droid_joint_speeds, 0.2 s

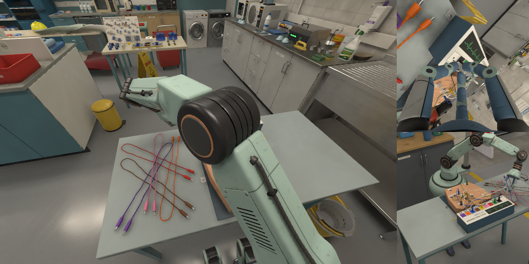R joints -30 34 67 -47 82 113, 568 142 150, 24 -62 -75, 25 -71 66, 11, tips 0 -18 147, 11 1 146, -11 2 145. Torso joints 186. Base. Head -13 46. Camera 56 192 587, 68 -16 -72, -22 -97 0

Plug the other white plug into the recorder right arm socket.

[-0.04, -0.01, 0.30, -0.37, -0.10, 0.18, 1.00, 0.000, 0.000, 0.000, 0.000, 0.000, 0.000, 0.000, 0.000, 0.000, 0.000, 0.000, 0.000, 0.00, 0.00, 0.00]
